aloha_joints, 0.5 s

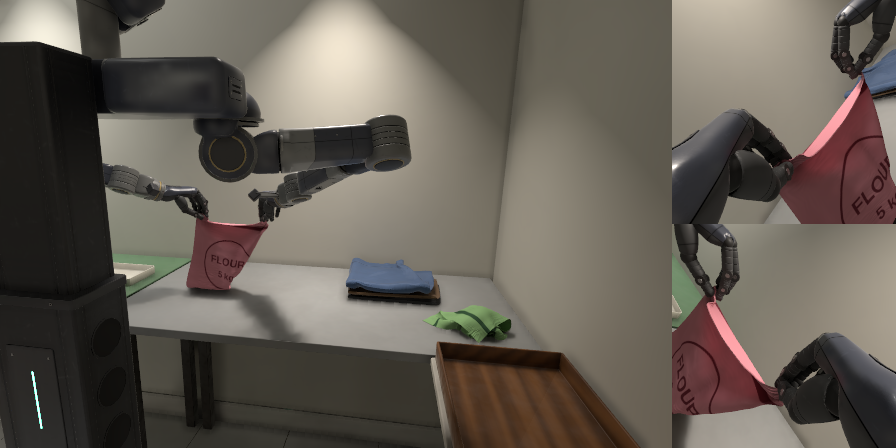R joints 72 93 -114 119 -5 -8 88, 472 -136 1029, 38 32 -87, 66 56 50, 0, tips 15 54 118, 18 59 125, 4 57 124, -13 53 121, -28 55 109. L joints 60 87 -110 122 8 -25 76, 471 69 1033, 38 -32 -87, -67 55 -50, 0, tips 15 -48 121, 16 -61 126, 4 -57 125, -12 -52 122, -28 -54 109. Torso joints 621. Base. Camera -603 -515 1259, 97 14 -21, 15 -99 2
[1.048, 1.512, -1.924, 2.128, 0.147, -0.434, 1.323, 0.00, 0.015, -0.048, 0.121, 0.016, -0.061, 0.126, 0.004, -0.057, 0.125, -0.012, -0.052, 0.122, -0.028, -0.054, 0.109, 1.257, 1.618, -1.994, 2.080, -0.091, -0.133, 1.543, 0.00, 0.015, 0.054, 0.118, 0.018, 0.059, 0.125, 0.004, 0.057, 0.124, -0.013, 0.053, 0.121, -0.028, 0.055, 0.109, 0.621, 0.000, 0.000, 0.000]

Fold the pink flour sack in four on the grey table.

[1.169, 1.651, -1.755, 2.319, 0.218, -0.460, 1.396, 0.00, 0.020, -0.073, 0.106, 0.020, -0.038, 0.116, 0.004, -0.047, 0.120, -0.012, -0.052, 0.122, -0.028, -0.054, 0.109, 1.442, 1.743, -1.817, 2.259, -0.015, -0.093, 1.593, 0.00, 0.020, 0.071, 0.107, 0.020, 0.038, 0.117, 0.005, 0.049, 0.120, -0.013, 0.053, 0.121, -0.028, 0.055, 0.109, 0.622, 0.000, 0.000, 0.000]
